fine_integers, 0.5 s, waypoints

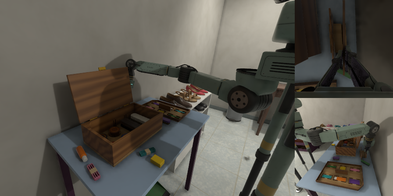R 900 61 96, 4 31 -95, 100 -5 2, 5. Base. Camera 218 647 456, 58 -73 -36, -77 -63 3
89983,6145,9566,-21161,-20125,-3589,506,0,0,0

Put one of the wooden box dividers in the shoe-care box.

82588,-951,14124,-27099,-11624,-4687,35,3,-6,1
